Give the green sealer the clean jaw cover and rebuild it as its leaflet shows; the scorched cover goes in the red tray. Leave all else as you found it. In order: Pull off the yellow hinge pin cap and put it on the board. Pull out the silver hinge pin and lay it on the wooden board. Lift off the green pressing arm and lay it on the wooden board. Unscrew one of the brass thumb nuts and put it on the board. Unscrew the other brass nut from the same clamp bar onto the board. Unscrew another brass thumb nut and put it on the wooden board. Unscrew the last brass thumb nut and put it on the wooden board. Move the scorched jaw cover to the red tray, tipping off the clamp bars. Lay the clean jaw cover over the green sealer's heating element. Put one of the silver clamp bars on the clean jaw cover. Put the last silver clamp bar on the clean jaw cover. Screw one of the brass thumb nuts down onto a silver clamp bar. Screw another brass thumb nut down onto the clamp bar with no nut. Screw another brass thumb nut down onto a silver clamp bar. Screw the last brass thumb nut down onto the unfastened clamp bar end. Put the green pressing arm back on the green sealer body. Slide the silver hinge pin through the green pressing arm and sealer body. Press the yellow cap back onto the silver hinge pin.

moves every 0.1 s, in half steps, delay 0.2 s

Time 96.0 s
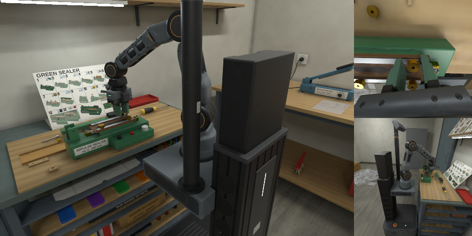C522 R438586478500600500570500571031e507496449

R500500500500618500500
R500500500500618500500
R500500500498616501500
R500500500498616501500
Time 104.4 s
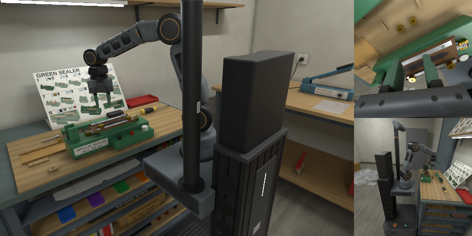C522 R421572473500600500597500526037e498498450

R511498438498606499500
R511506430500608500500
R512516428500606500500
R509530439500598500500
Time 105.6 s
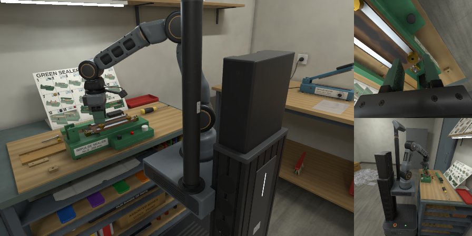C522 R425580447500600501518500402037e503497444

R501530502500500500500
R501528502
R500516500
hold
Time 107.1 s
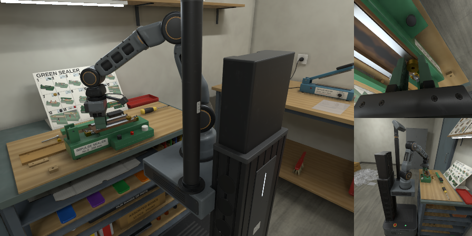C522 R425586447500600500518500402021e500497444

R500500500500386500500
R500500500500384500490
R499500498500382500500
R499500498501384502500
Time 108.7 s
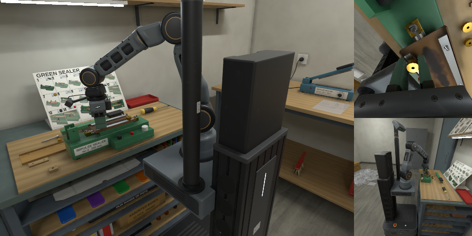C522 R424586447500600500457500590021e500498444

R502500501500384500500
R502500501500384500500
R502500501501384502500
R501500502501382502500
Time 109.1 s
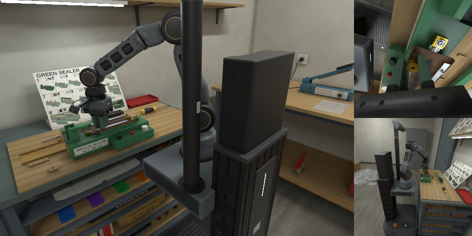C522 R425586447500600500403500522020e500498444

R501500502502382501500
R500500500501384502500
R500500500500384500500
R500500500500392500514
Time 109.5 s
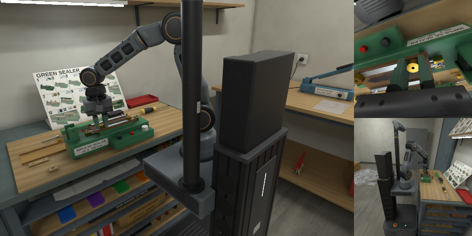C522 R425586447500600500422500437021e500498444

R500502500501434502511
R500502500501478502500
R500500500500496500500
R500498500500508500500
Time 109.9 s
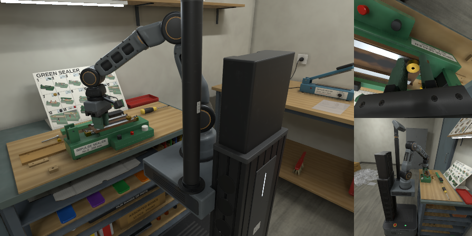C522 R425586447500600500474500403029e500497444

R500500500500550500500
R500500500500594500500
R500500500499614498500
R500500500499618498500
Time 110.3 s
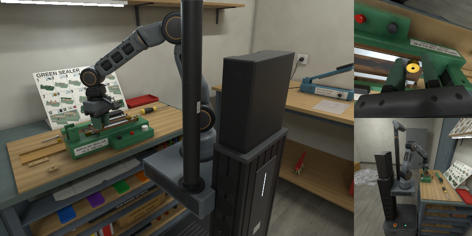C522 R425586447500600501450500413031e500497444

R500500500500616500500
R500500500500616500500
R500500500500616500500
R501500502500616500500
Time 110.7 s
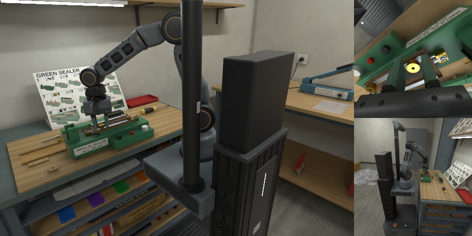C522 R425586447500600501401500485031e500498444

R500500500500616500500
R500500500499616498500
R500500500499616498500
R500500500500618500500
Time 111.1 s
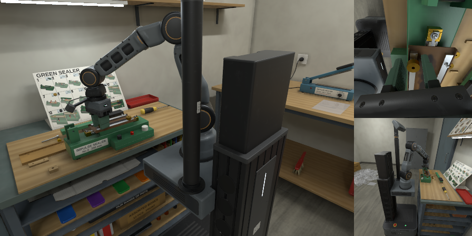C522 R425586447500600501427500568031e500498444

R500500500500618500500
R500500500500616500500
R500500500500616500500
R500498500500616500500
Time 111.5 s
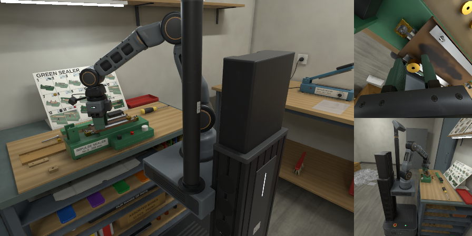C522 R425586447501600500508500600031e500498444

R500498500498616501500
R500500500498608501482
R501500502500566500500
R501500502500522500500
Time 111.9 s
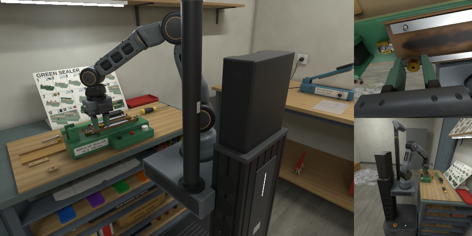C522 R425586447500600500576500565031e500498444

R500500500
hold
hold
R500500500500492500500
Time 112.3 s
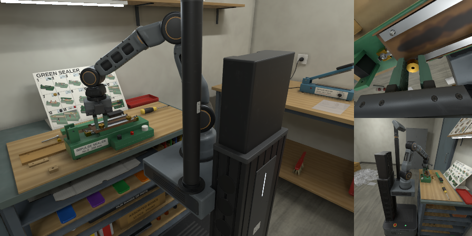C522 R425586447500600499592500540021e500498444

R500500500500450500500
R500500500500406500490
R500500500500388500500
R500500500501384502500
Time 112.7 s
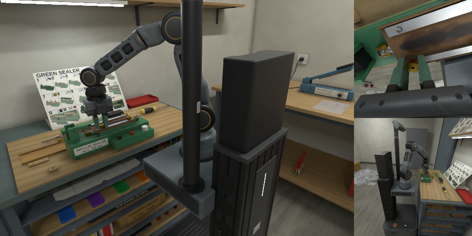C522 R425586447500600499578500563021e500498444

R500500500501384502500
R500500500501384502500
R500500500501384502500
R500500500501382502500
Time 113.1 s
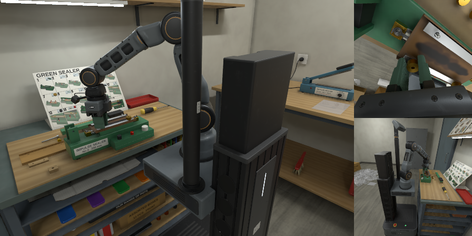C522 R425586447500600500500500600020e500498444

R500500500501382502500
R500500500502384501500
R500500500502384501500
R500500500500384500500
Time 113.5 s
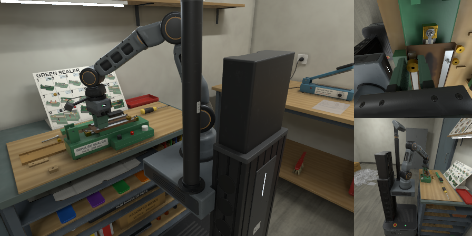C522 R425586447500600500422500562020e500498444

R500500500500384500500
R500500500501384502500
R500500500501384502500
R502500499501384502500
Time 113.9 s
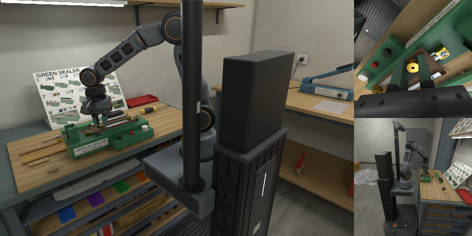C522 R425586447500600500403501478020e500498444

R502500499500384500500
R502502499500392500514
R502502499500432500511
hold
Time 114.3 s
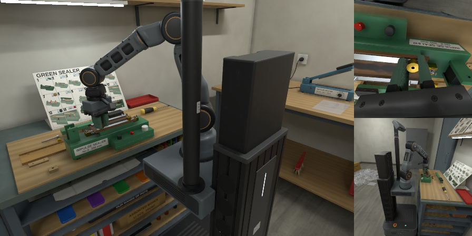C522 R425586447500600501456500410020e500498444

R500500500
R500500500500500500500
R500500500
hold
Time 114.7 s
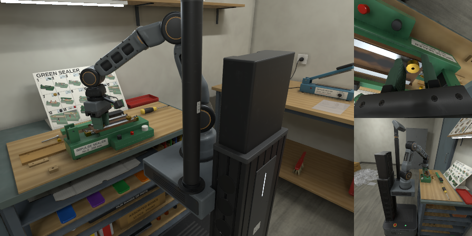C522 R425586447500600500474500403031e500498444

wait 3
R500500500500550500500
R500500500500600500500
R500500500500616500500
R500500500500616500500
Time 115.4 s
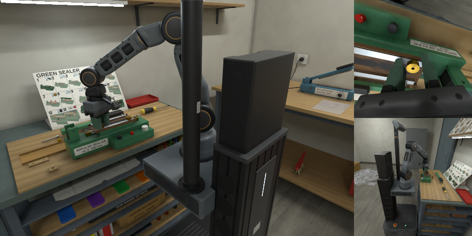C522 R425586447500600501450500414031e500498444

R500500500500616500500
R500500500500616500500
R500500500500616500500
R500500500498616501500
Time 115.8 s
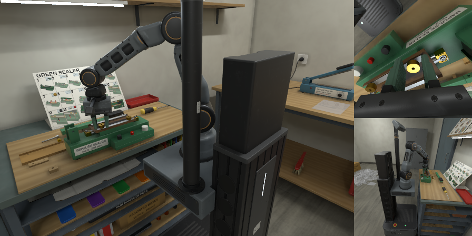C522 R425586447500600501401500485031e500498444

R500498500498616499500
R501498502499616498500
R501500502500616500500
R500500500500618500500
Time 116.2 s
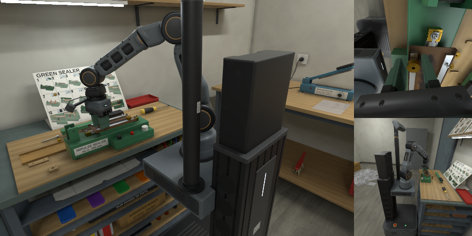C522 R425586447500600500427500568031e500498444

R500500500499618498500
R500500500499616498500
R500500500500616500500
R500500500500616500500
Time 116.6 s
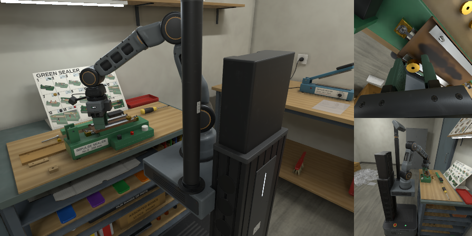C522 R425586447501600500508500600031e500498444

R500500500500616500500
R500500500500608500482
R500500500500566500500
R500500500500522500500
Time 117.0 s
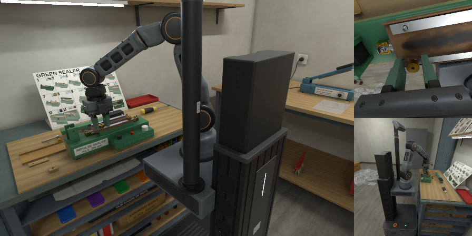C522 R425586447500600500582500557031e500498444

hold
hold
hold
R500500500500492500500
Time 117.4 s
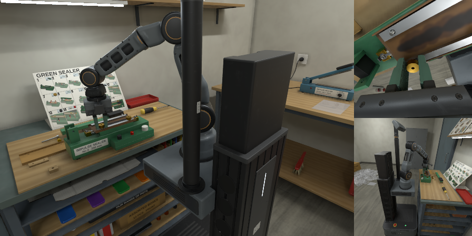C522 R425586447500600500592500540021e500498444

R500500500500450500500
R500500500500406500490
R500500500500388500500
R500500500500384500500
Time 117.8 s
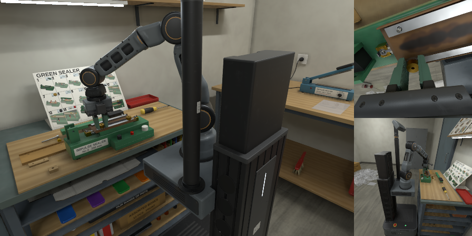C522 R425586447500600500578500563021e500498444

R500500500500384500500
R500500500500384500500
R500500500500384500500
R500500500500382500500
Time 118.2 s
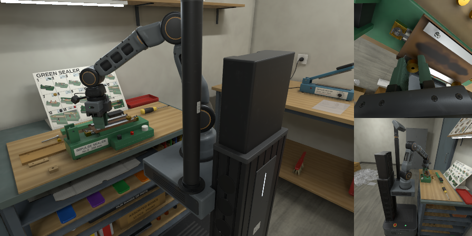C522 R425586447501600500511500599021e500498444

R500500500500382500500
R500500500500384500500
R500500500501384502500
R500500500499384502500
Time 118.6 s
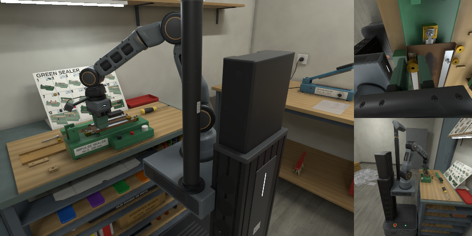C522 R425586447501600501422500562020e500498444

R500500500500384500500
R500500500500384500500
R502500499501384502500
R502500499501384502500
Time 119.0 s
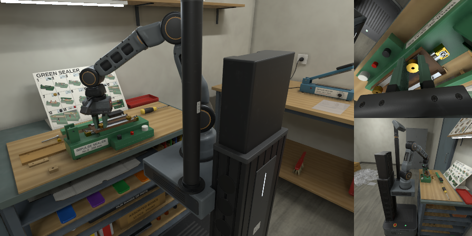C522 R425586447500600500403500478020e500498444

R502500499500382500500
R502500499500392500514
R502500499500434500511
R502500499500478500500
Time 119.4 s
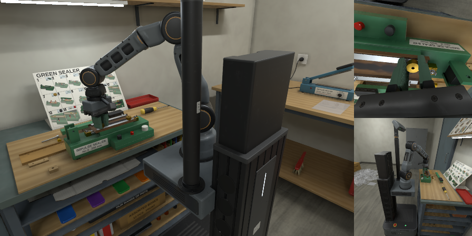C522 R425586447500600500456500410020e500498444

hold
R502500499500500500500
hold
R500500500500508500500
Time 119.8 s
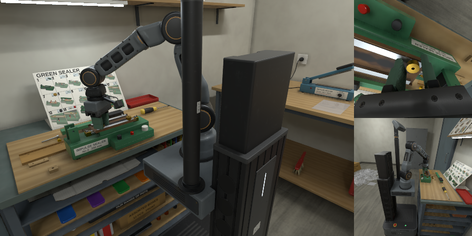C522 R425586447500600500474500403031e500497444

R500500500500550500500
R500500500500596500500
R500500500500614500500
R500500500500616500500
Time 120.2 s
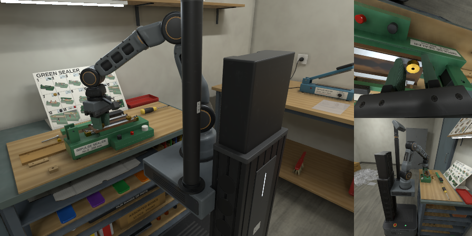C522 R425586447500600500450500414031e500497444

R500500500500616500500
R500500500499616498500
R500500500498616499500
R501500502500616500500
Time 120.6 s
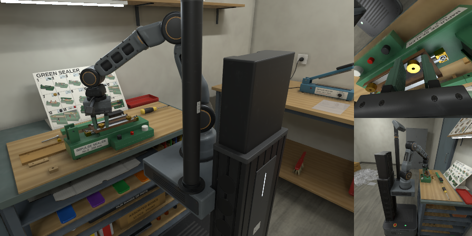C522 R425586447500600501401500485031e500497444

R501500502500616500500
R500500500500618500500
R500500500499618498500
R500500500499616498500
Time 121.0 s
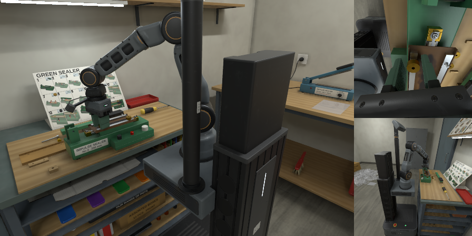C522 R425586447500600500427500568031e500498444

R500500500500616500500
R500500500500616500500
R500500500500616500500
R500500500500616500500
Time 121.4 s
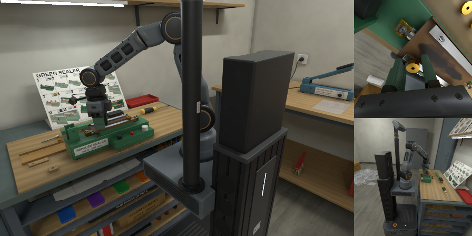C522 R425586447500600500508500600031e500498444

R500500500500616500500
R500498500498616501500
R500500500498616501500
R500500500499618498500
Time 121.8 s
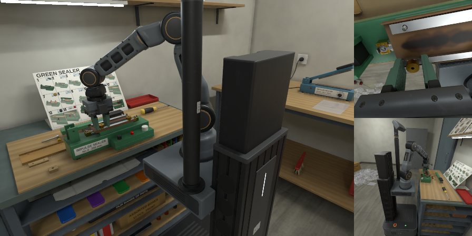C522 R425586447500600500576500565031e500498444

R500500500499618498500
R500500500500616500500
R500500500500616500500
R500500500500616500500
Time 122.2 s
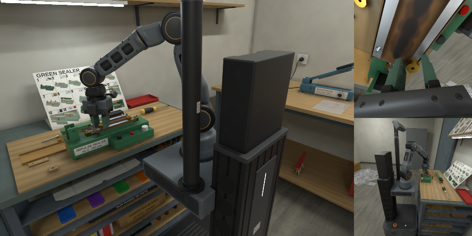C522 R425586447500600500595500470031e500498444

R500500500500616500500
R500500500500608500481
R500500500500566500500
R500500500500522500500
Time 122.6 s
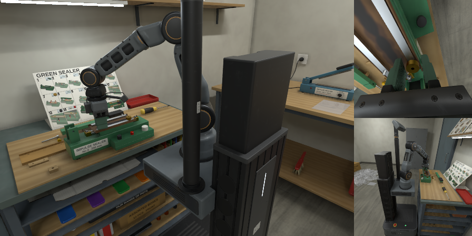C522 R425586447499600500537500407031e500497444

hold
hold
hold
hold
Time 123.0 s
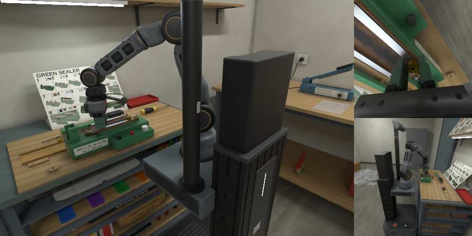C522 R425586447499600500518500402022e500497444

hold
R500500500500450500500
R500500500500400500500
R500500500500386500500
R500500500500384500500
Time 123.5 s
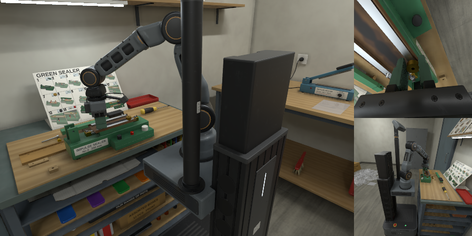C522 R425586447499600500533500406022e500497444

R500500500500384500500
R500500500500384500500
R500500500501384502500
R502500499501384502500
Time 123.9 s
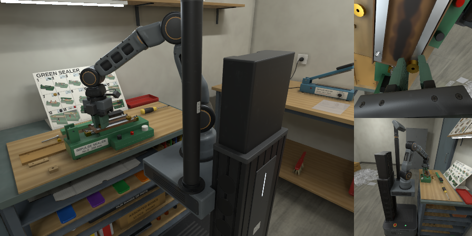C522 R425586447500600500597500477022e500498444

R502500499500382500500
R502500499500382500500
R502500499500384500500
R502500499500384500500
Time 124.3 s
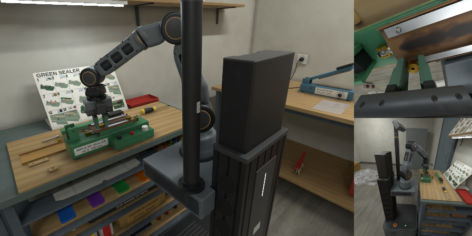C522 R425586447500600500578500562022e500498444

R502500499501384502500
R502500499501384502500
R502500499500382500500
R502500499500382500500
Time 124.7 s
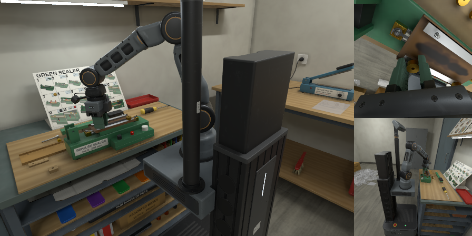C522 R425586447500600500512500599022e500498444

R502500499500384500500
R502500499502384499500
R502500499502384499500
R502500499500384500500
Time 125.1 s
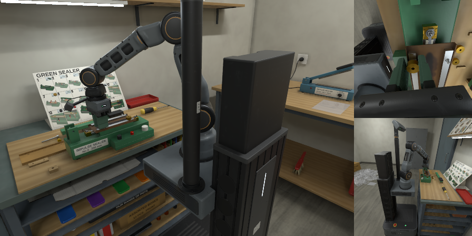C522 R425586447500600500429500571022e500498444

R500500500500384500500
R500500500501384502500
R500500500501382502500
R500500500500382500500
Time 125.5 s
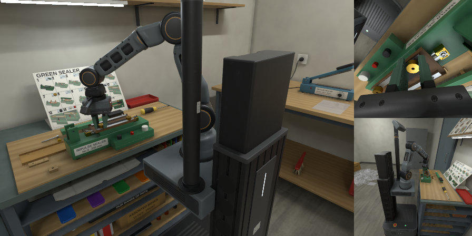C522 R425586447500600501402501478022e500498444

R500500500500384500500
R500500500501392502500
R500498500500434500500
R500496500500478500500
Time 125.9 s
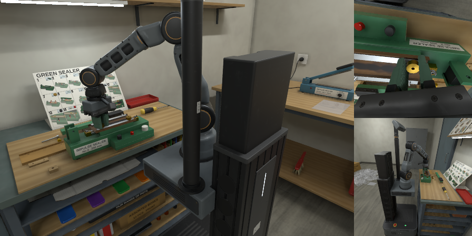C522 R425586447500600501456501410022e500498444

hold
hold
hold
R500484500500504500500
R499464502500512500500
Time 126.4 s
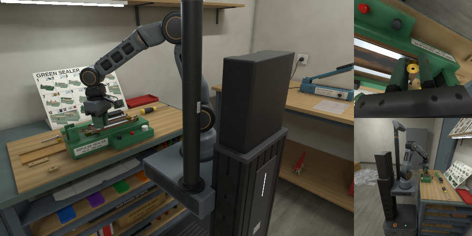C522 R425586447500600501474501403022e500497444

R490446507500540500500
R475438516498570499500
R451456533498586499500
R429486548500592500500
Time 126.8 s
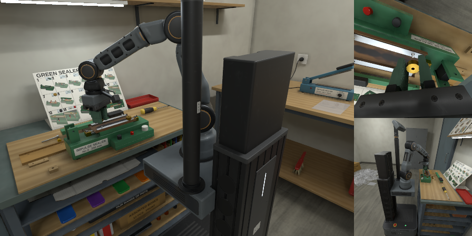C522 R424578448500600501460500408022e502497444

R418518554502598499500
R421542551502606499500
R433566543500608500500
R450582534500608500500
